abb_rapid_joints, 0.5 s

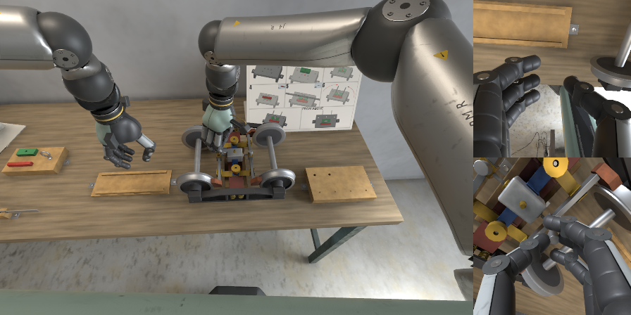R joints 102 -2 -114 70 -67 27 21, 550 65 149, -11 9 -99, -80 58 14, 8, tips 0 -11 144, 23 0 144, 0 14 147, -23 3 144. L joints 125 48 -130 118 -68 14 -112, 469 272 194, -1 -1 -100, 5 -100 1, 27, tips 0 23 145, 23 -22 147, 0 -22 146, -23 -21 146. Torso joints 806. Base. Head 1 54. Camera 129 4 673, 58 1 -81, 2 -100 0
T_ROB_R: MoveAbsJ [102.1,-2.5,-113.6,70.1,-67.4,26.7,20.9], vmax, fine, tool0;
T_ROB_R: g_MoveTo 8.0;
T_ROB_R: Set_thumb [0.0,-11.4,143.6];
T_ROB_R: Set_index [23.0,-0.5,144.5];
T_ROB_R: Set_middle [0.0,14.4,147.5];
T_ROB_R: Set_ring [-23.0,2.8,144.4];
T_ROB_L: MoveAbsJ [124.8,47.7,-129.9,118.2,-68.1,14.3,-111.8], vmax, fine, tool0;
T_ROB_L: g_MoveTo 26.7;
T_ROB_L: Set_thumb [0.0,22.7,144.6];
T_ROB_L: Set_index [23.0,-21.5,146.7];
T_ROB_L: Set_middle [0.0,-21.8,146.2];
T_ROB_L: Set_ring [-23.0,-21.2,146.2];
Set_torso [805.8];
Set_base [0.0,0.0,0.0];
Set_head [1.2,54.1];

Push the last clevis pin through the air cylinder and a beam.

T_ROB_R: MoveAbsJ [100.6,-3.5,-114.5,68.2,-67.1,27.3,20.1], vmax, fine, tool0;
T_ROB_R: g_MoveTo 0.0;
T_ROB_R: Set_thumb [0.0,-4.7,140.8];
T_ROB_R: Set_index [23.0,-0.6,144.5];
T_ROB_R: Set_middle [0.0,2.9,143.0];
T_ROB_R: Set_ring [-23.0,2.7,144.5];
T_ROB_L: g_MoveTo 27.2;
T_ROB_L: Set_thumb [0.0,22.8,145.0];
T_ROB_L: Set_index [23.0,-21.4,146.8];
T_ROB_L: Set_middle [0.0,-21.8,146.5];
T_ROB_L: Set_ring [-23.0,-21.3,146.1];
Set_base [0.1,0.0,0.0];
Set_head [1.3,54.0];
